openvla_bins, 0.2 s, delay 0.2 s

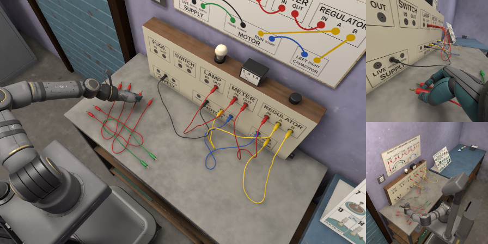R -196 -115 1106, 35 -11 93, 85 45 -27, 1, tips 12 29 104, 15 48 105, 5 38 53. Base. Camera 1739, 0 -51 -86

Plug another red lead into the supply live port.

146 107 145 124 130 136 0 128 128 128 128 128 128 128 128 128 128 128 128
